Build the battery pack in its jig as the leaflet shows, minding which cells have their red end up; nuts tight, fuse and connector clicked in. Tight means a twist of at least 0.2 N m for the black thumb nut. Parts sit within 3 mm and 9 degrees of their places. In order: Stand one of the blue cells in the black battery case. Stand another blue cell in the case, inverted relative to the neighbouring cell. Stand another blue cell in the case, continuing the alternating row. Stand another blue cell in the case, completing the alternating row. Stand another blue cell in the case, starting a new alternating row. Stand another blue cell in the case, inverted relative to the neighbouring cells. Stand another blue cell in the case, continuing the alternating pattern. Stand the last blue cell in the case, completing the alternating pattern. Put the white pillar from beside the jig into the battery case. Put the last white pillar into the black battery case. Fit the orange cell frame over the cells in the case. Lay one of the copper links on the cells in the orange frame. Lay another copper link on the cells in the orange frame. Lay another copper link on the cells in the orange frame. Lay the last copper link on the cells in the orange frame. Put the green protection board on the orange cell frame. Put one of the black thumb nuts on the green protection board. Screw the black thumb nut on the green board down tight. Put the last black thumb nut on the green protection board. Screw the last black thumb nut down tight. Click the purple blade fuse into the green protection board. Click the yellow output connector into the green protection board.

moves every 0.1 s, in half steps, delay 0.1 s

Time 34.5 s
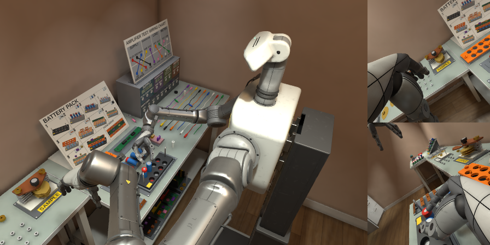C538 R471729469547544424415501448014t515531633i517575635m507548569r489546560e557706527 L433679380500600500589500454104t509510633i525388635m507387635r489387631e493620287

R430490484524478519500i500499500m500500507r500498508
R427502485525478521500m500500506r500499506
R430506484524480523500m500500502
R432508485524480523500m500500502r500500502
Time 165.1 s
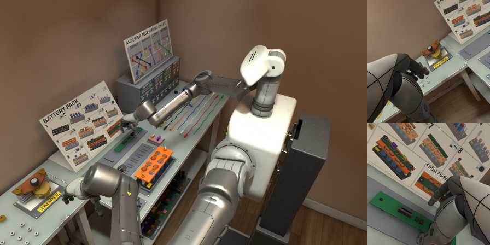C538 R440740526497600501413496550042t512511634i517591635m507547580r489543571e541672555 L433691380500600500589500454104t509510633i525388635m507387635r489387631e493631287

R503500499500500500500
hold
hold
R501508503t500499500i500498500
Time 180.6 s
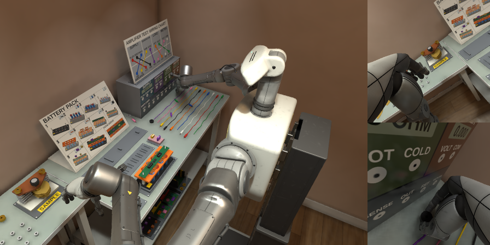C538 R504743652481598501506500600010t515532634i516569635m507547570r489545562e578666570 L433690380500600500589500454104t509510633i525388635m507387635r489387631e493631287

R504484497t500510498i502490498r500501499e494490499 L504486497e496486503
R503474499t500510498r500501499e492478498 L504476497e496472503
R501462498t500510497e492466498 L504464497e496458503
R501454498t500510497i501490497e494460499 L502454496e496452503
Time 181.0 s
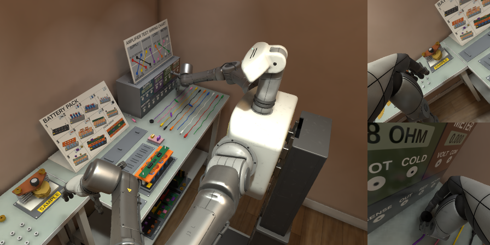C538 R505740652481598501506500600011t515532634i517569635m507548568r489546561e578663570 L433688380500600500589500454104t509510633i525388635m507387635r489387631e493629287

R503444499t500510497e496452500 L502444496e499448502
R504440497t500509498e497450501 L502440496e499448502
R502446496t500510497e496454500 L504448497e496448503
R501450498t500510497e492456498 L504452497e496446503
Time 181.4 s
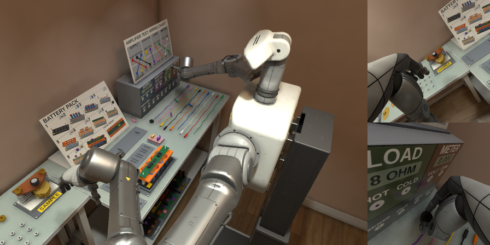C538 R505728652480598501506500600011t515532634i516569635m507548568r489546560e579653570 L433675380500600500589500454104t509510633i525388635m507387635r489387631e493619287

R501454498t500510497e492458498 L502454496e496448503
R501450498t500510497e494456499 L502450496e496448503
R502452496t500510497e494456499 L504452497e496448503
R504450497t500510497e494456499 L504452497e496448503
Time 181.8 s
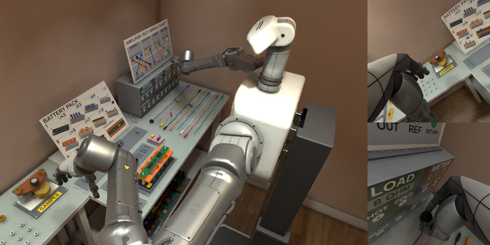C538 R504720652481598501506500600011t516532634i516569635m507548568r489546560e579643570 L433667380500600500589500454104t509510633i525388635m507387635r489387631e493609287

R504452497t500510498e494456499 L502452496e496448503
R503452499t500510498e492456498 L502452496e496448503
R501452498t500510498e490458497 L504454497e496446503
R501452498t500510497e492456498 L504452497e496446503
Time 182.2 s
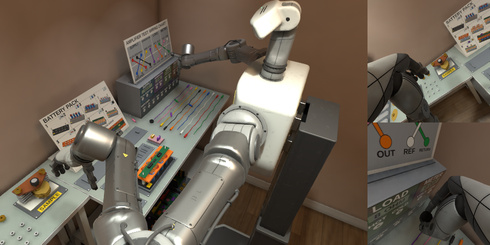C538 R505710652481598501506500600011t515532634i516569635m507548568r489546560e579633570 L433657380500600500589500454104t509510633i525388635m507387635r489387631e493599287

R502454496t500510497e492458498 L502454496e496448503
R501462498t499510497e488462497 L502462496e496450503
R502474496t499510497e488474497 L504474497e496460505
R501486498t499510497 L504488497
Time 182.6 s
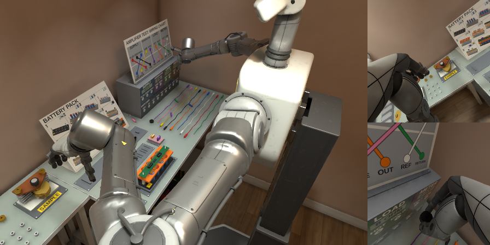C538 R504700652481598501506500600011t515532634i516569635m507548568r489546560e578624570 L433647380500600500589500454104t509510633i525388635m507387635r489387631e493589287

Rt499510497
Rt499510498
Rt499510498
Rt499510497
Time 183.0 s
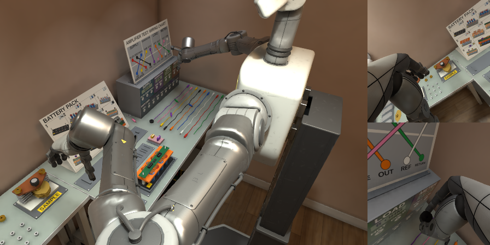C538 R504699652481598501506500600011t515531634i516569635m507548568r489546560e578622570 L433647380500600500589500454104t509510633i525388635m507387635r489387631e493587287

R503496495t499510497
R499498479497494496500t499510497
R494500457495484493500t499510497
R488502429492474489500t499510497
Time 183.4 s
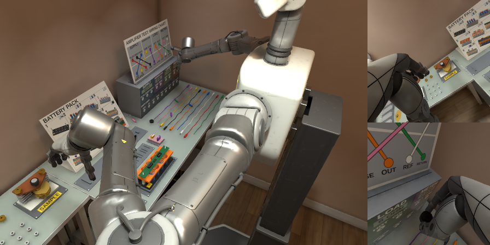C538 R504699650482598499503501600011t515532634i516569635m507548568r489546560e579622570 L433646380500600500589500454104t509510633i525388635m507387635r489387631e493587287

R485504413488468488500t499510497
R482504404486466487500t499510498
R483504403488464488500t499510498e510478507
R482506400487462489500t499510498
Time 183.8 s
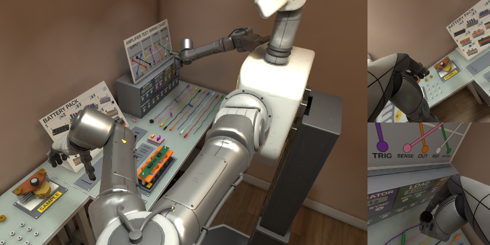C538 R501701631493599489480509598011t515531634i516569635m507548568r489546560e584618571 L433646380500600500589500454104t509510633i525388635m507387635r489387631e493587287

R481506402487462489500t499510497
R481506402487462489500t499510497
R483506403487462489500t499510497
R483506403489462490500t499510497
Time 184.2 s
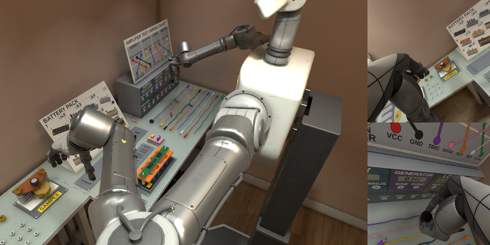C538 R497703610504598481456519588011t515532634i516569635m507548568r489546560e586615572 L433646380500600500589500454104t509510633i525388635m507387635r489387631e493587287

R483506403488462492500t499510497
R483506403488462492500t499510497e485494499
R482506404490462493500t499510498e476494499
R482506404489462495500t499510498
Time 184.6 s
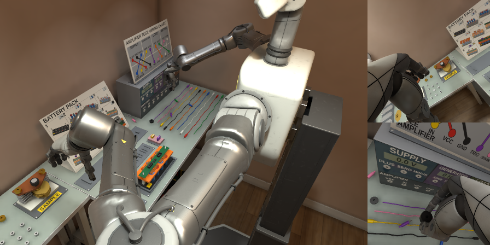C538 R494704590516596477435528571011t516532633i516569635m507548568r489546560e585614572 L433646380500600500589500454104t509510633i525388635m507387635r489387631e493587287

R482508404489460495500t499510497
R482506404491460496500t499510497
R484506405493462497500t499510497
R486506406490462497500t498510497
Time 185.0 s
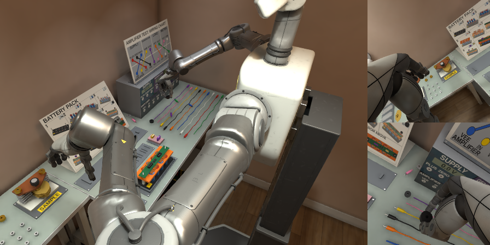C538 R490706570526594478419534548011t515532634i516569635m507548568r489546560e581615572 L433646380500600500589500454104t509510633i525388635m507387635r489387631e493587287

R486506406490462497500t498510497
R485506408491462500500t498510497e461508492
R484506405491460500500t498510498
R486506406493460501500t498510498
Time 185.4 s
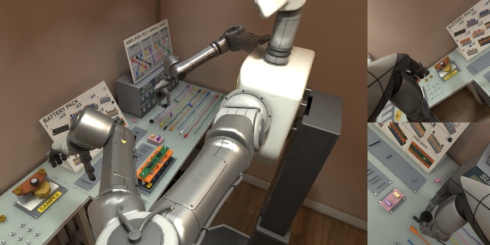C538 R486708550533592481410537521011t516532633i516569635m507548568r489546560e575617570 L433646380500600500589500454104t509510633i525388635m507387635r489387631e493587287

R486506406493462501500t498510497
R485506408492462503500t498510497
R485506408490462502500t498510497
R487506407490462502500t498510497
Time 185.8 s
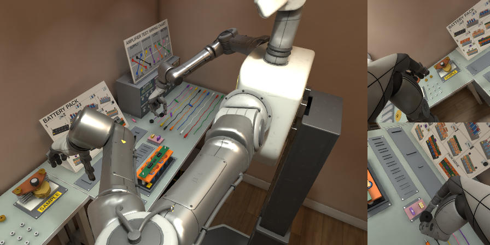C538 R483709533537592486407537496011t515532634i516569635m507548568r489546560e567620568 L433646380500600500589500454104t509510633i525388635m507387635r489387631e493587287

R486506409491462505500t498510497
R486506409493462505500t498510497e451514478
R488506410493462505500t498510498
R488506410490462506500t498510498
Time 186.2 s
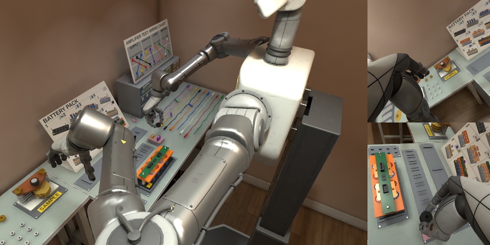C538 R479711511538592492413533464011t515532633i516569635m507548568r489546560e557624564 L433646380500600500589500454104t509510633i525388635m507387635r489387631e493587287

R488506410490462506500t498510497
R488506410490462506500t498510497
R487506412491462509500t498510497
R489504412491464509500t498510497i502490497
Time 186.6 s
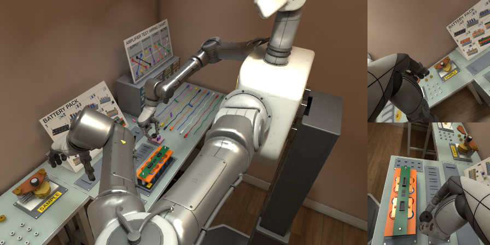C538 R476713492536593497425526439011t515532634i516569635m507548568r489546560e546628557 L433646380500600500589500454104t509510633i525388635m507387635r489387631e493587287

R489504412490464511500t498510497
R489504412488464510500t498510497e448514457
R489506412488464510500t497510497
R489508412490464511500t498510498
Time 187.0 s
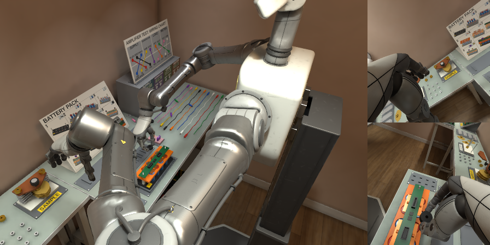C538 R473715473530596499443517419011t515531633i517568635m507548568r489546560e536632549 L433646380500600500589500454104t509510633i525388635m507387635r489387631e493587287

R490510415490464511500t498510498
R489512417489464513500t498511498
R490518420488464512500t498511497
R495522437490470511500t498511497
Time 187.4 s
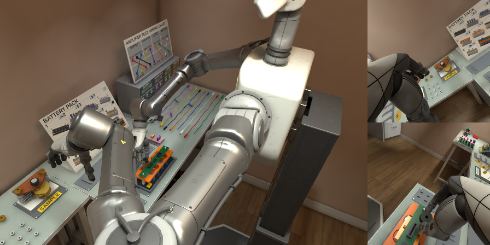C538 R470717457523597499463508407011t515531634i517568635m507548568r489546560e526637538 L433647380500600500589500454104t509510633i525388635m507387635r489387631e493587287

R499522462494480508500t498511497
R502514483496490505500t498510497
Rt498510497
Rt498510497
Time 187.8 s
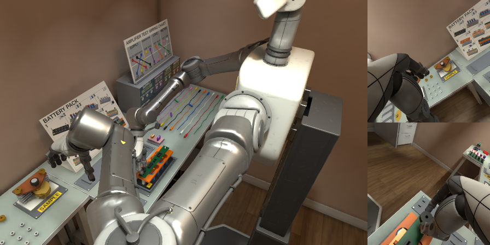C538 R469722447518598497479501402011t515531634i517568635m507548568r489546560e523642530 L433647380500600500589500454104t509510633i525388635m507387635r489387631e493587287

Rt498510497
Rt498510497
Rt498510497
R502500501t498510497
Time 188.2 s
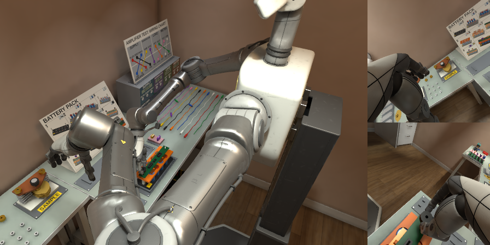C538 R469722447518598497479501402011t515531634i517568635m507548568r489546560e523642530 L433646380500600500589500454104t509510633i525388635m507387635r489387631e493587287

R503500504t498510498i501491498
Rt498510498
Rt498510497
Rt498511497i501489497
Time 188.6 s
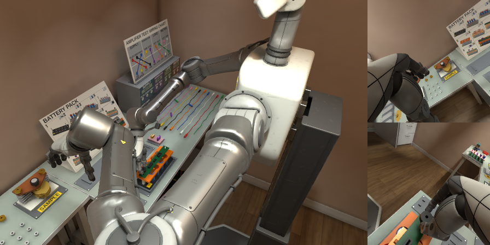C538 R469722448518598497479501402011t515532634i517569635m507548568r489546560e523642530 L433646380500600500589500454104t509510633i525388635m507387635r489387631e493587287

Rt498511497
R504500502t498511498
R502504501t498511498
R501508503t498511497
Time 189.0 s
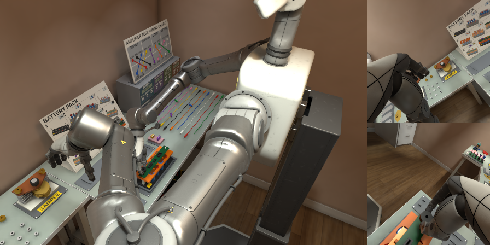C538 R469722448518598497479501402011t515532634i516569635m507548568r489546560e523642530 L433646380500600500589500454104t509510633i525388635m507387635r489387631e493587287

R502510501t498511497
R502512501t498511497
R502514501t498511497
R504514502t498511497
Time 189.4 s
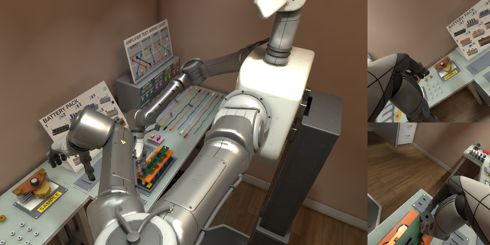C538 R468725448518598497479501402010t515532634i516569635m507548568r489546560e523644529 L433646380500600500589500454104t509510633i525388635m507387635r489387631e493587287

R504508500501500503500t498511497
Rt498511497
Rt498511497
Rt497511497
